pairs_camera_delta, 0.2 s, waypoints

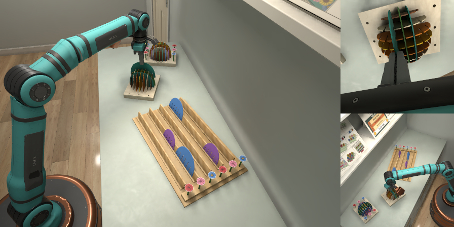R -155 -281 1159, -3 70 71, -15 70 -70, 1. Base. Camera 792, 2 -70 -71

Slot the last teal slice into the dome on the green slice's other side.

position x=-1 y=+20 z=+20 rotation rx=+0.1 ry=+0.4 rz=+0.3 grip=-1 | base forward=+0 left=+0 turn_left=+0.0
